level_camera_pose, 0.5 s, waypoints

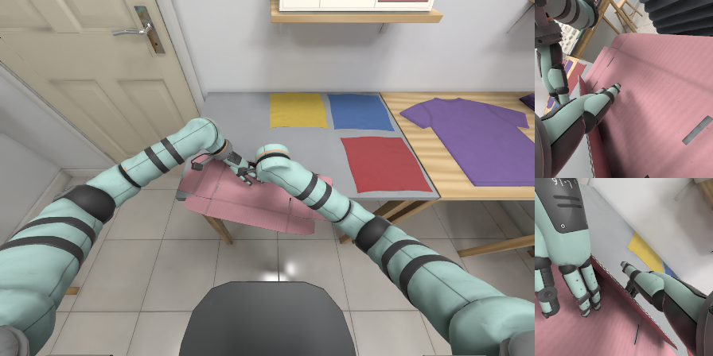R 21 488 336, 0 100 1, 21 0 98, 0, tips 54 80 67, 19 67 88, 4 71 94. L -96 518 343, -11 98 14, -97 -14 22, 25, tips 47 -87 62, 23 -120 80, 4 -130 85. Base. Head 0 45. Camera 1280, 0 84 54, 100 0 0
R505622334500600501521500598000t500500500i500500500m500500500 L476629336489598514403486522025t500500500i500500500m500500500 B500500500 E500500

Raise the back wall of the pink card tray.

R506620338500600500521500598000i500496500 L475631336485598514404483521010t500500501i500500502m495514513
